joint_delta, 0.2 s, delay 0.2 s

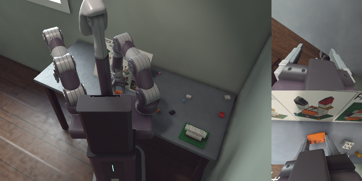R joints -31 33 35 98 0 14 48, 358 -9 32, 0 0 -100, -28 -96 0, 56. L joints 27 29 25 101 0 25 -27, 392 360 99, 0 0 -100, 0 -100 0, 94. Torso joints 666. Base. Camera -713 -119 1252, 66 -1 -75, -1 -100 0

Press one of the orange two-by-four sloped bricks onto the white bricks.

R501488498508499507500490 B500500500
